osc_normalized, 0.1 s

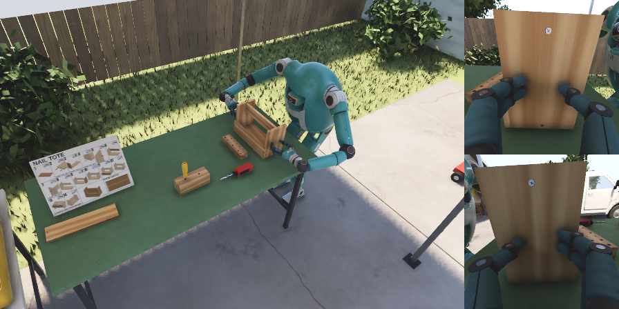R 444 -178 106, 0 100 0, 100 0 0, 52, tips 0 -37 145, 12 33 146, -12 31 146. L 440 190 108, 0 -100 0, -100 0 -1, 51, tips 0 36 146, 12 -32 146, -12 -33 146. Base. Camera 1527 1215 1359, -43 -59 -68, -83 55 5

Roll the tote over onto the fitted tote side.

[0.000, -0.015, 0.000, 0.000, 0.000, 0.000, 0.55, 0.000, 0.013, -0.001, 0.000, -0.009, -0.002, 0.000, -0.009, 0.000, 0.003, 0.021, 0.000, 0.002, -0.004, 0.005, 0.16, 0.000, 0.000, 0.000, 0.000, 0.000, 0.000, 0.000, 0.000, 0.000, 0.000, 0.000, 0.000]
